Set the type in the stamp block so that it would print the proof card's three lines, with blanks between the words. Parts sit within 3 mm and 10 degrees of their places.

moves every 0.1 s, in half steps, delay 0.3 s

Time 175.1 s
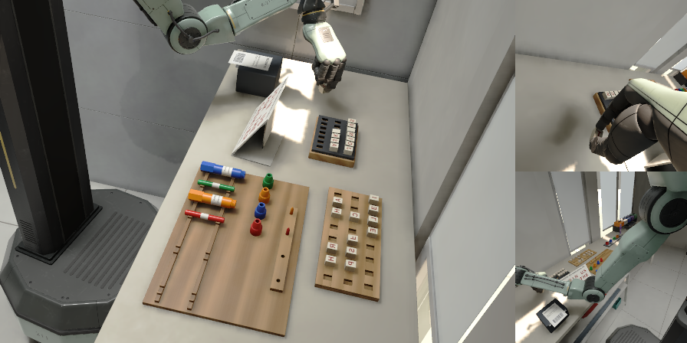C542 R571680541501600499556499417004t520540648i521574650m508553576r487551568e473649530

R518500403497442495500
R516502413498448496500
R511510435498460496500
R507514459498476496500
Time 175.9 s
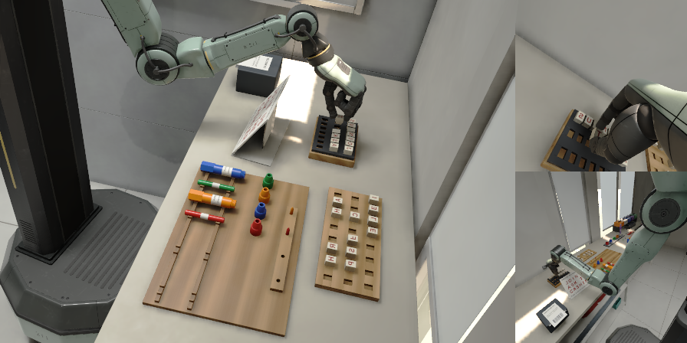C542 R577681507505600499596495474005t520541648i521574650m508554576r487551567e463656511

hold
R500502500
R498512501
R498522501
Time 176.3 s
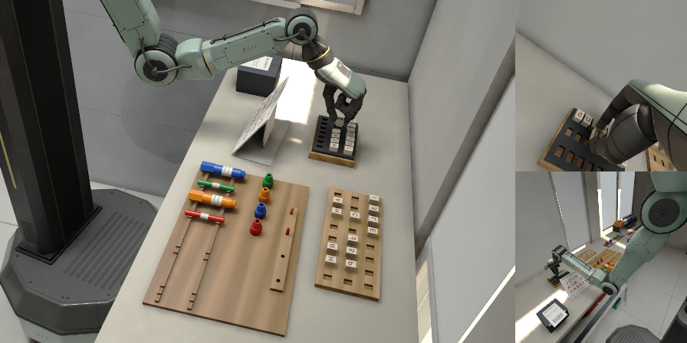C542 R577682507505600499596495474005t520541648i521574650m508554576r487551567e463656511

R498522501
R500518500
R500514500
R500512500
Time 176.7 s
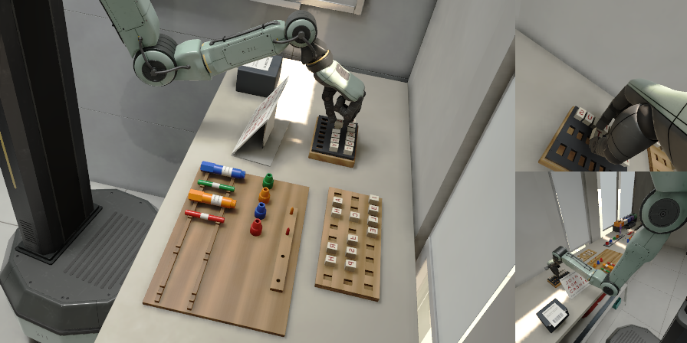C542 R577684507505600499596495474005t520541648i521574650m508554576r487551567e462656511

hold
hold
hold
R499510498
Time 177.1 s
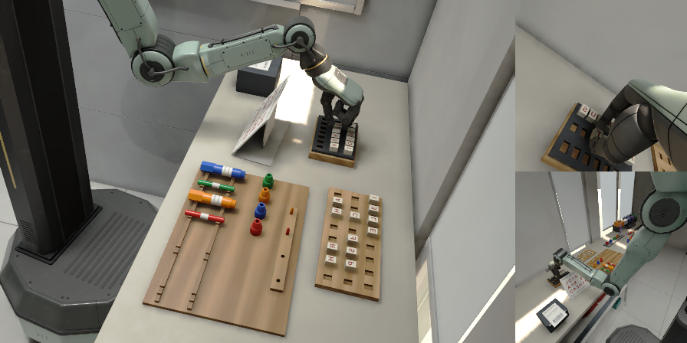C542 R577687507505600499596494474005t520540648i521574650m508554576r487551567e461657511

R499514498
R500514500
Rt501510498i501491498
Rt500503499i500497499
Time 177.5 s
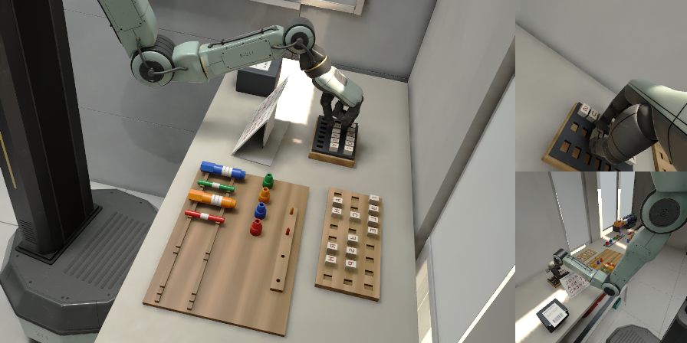C542 R577688507506600499596494474005t520540648i521574650m508554576r487551567e461657511

R499506498t500499500i500501500
R497504499
R497504499501500502500i500501500
R498502501t500499500i500502500
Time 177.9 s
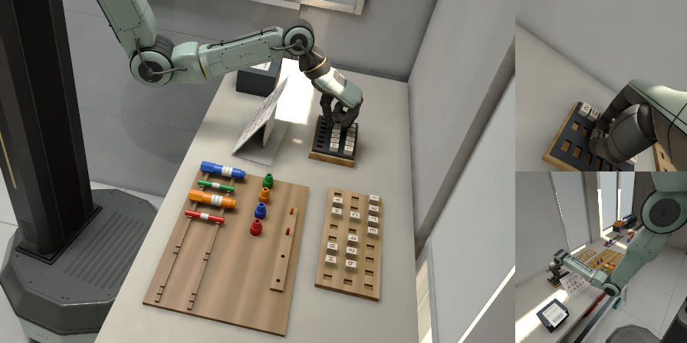C542 R577688507506600499596494474005t520540649i521574650m508554576r487551567e461657511

R497498499t500498500i499503500
R497480499i499503500
R499462494
R498458463t500498500m500499502r500499502
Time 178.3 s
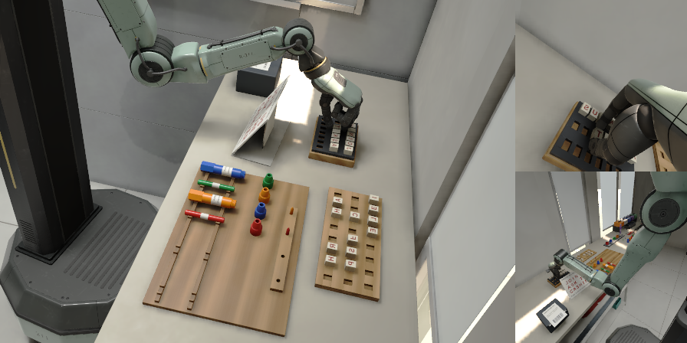C542 R577688507506600499596494474007t519538649i521575650m508554576r487551567e461657511

R493468428501500502500m500501505r500498506
R491482400501498502500m500500506r500499506
R488496386501498502500m500497507r500499507
R488500382500498504500m500498507r500499506
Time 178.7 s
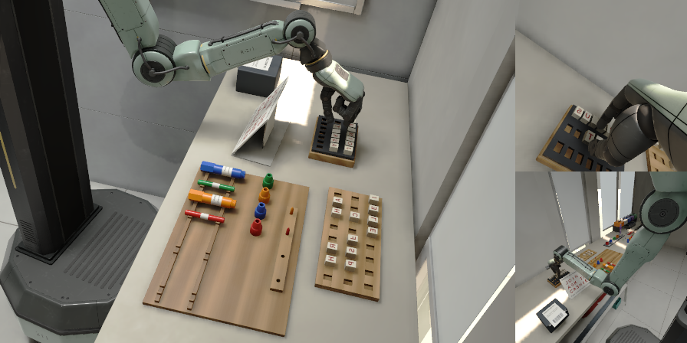C542 R576682504505600499596495474011t519536649i520578650m508554576r487551568e462657509

R488500382t500501500i500499500m500499507r500499506
R488500382499500503500
R488500380t501506499i501495499m500501501r500499500
R488500380501500502500t500501500i500498500m499501501r500500501
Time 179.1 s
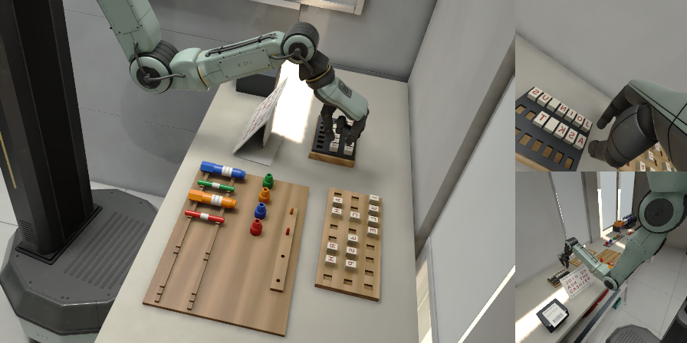C542 R574680480503600500597497476011t519535649i520578650m508551585r487549576e464655501

R489502383501498502500t500503499i500497499m499500500r500500499
R490512399499498503500t500498501i500502501m500500501r500500501
R492524418i500501501
R496534453
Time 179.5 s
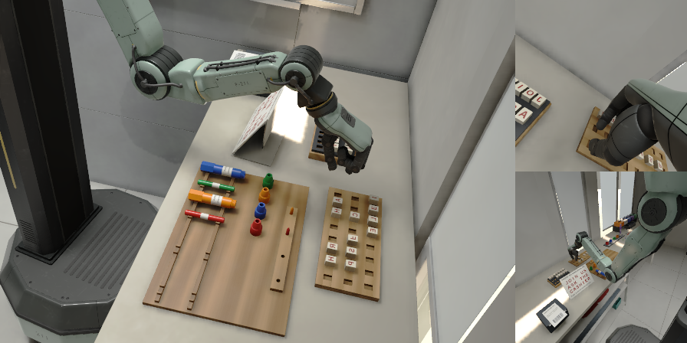C542 R571680453501600500597499476006t520538648i521575649m508552588r487548579e466652490

R498538486t500499500
R499526503
hold
hold
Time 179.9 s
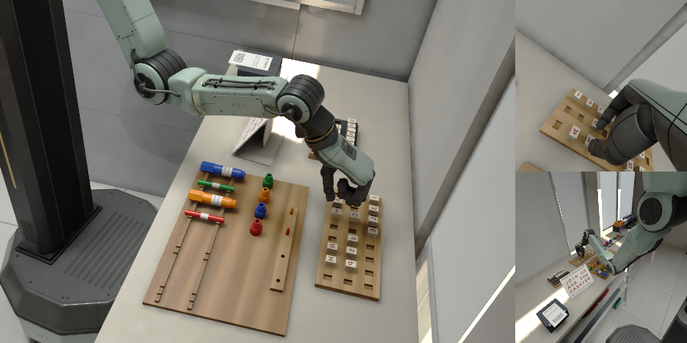C542 R569686435500600501597500477009t520537649i521577651m508552589r487548580e468649482

R500500500
R500502500
R500508500
R501514497
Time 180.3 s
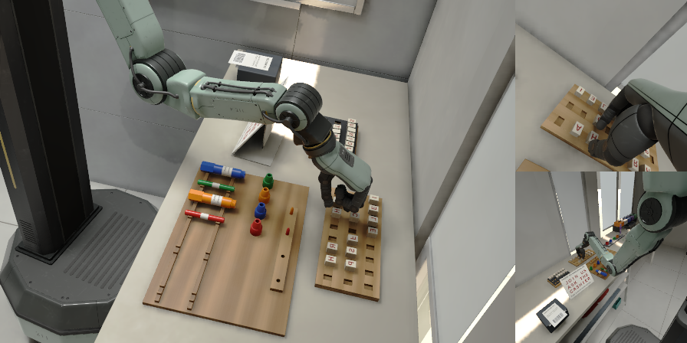C542 R569688435500600500597500477009t519536649i521577651m508552589r487548580e467650482

R501516497
R500516500500502500500t500502500i500497500
Rt500505500i500494500
R500504500500500500500t500505500i501493500
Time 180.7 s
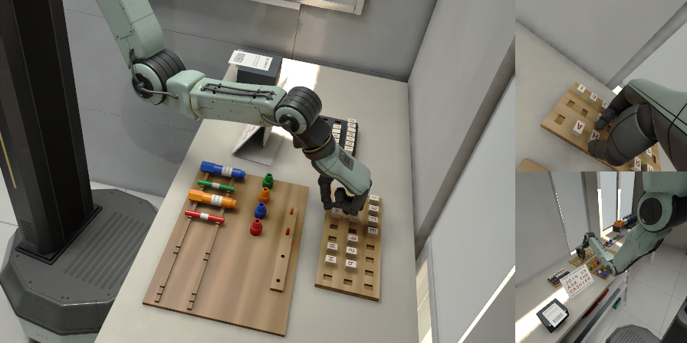C542 R569690435500600500597500477009t519536649i521577651m508552589r487548580e467650482

Rt500501499i500497499
Rt500506498i501493497m500500499r500500498
Rt501511497i502489496m500499496r500500496
Rt501514496i502487496
